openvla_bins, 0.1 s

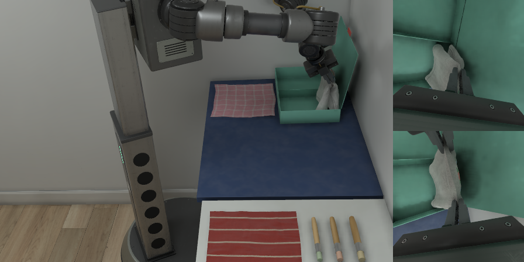R 502 -194 1792, 54 53 65, 84 -40 -37, 4. L 514 -266 1892, 54 74 40, 83 -41 -37, 6. Base. Camera 1093, -9 -81 -57

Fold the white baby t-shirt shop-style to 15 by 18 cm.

128 128 128 128 128 128 0 128 128 128 128 130 127 11 128 128 128
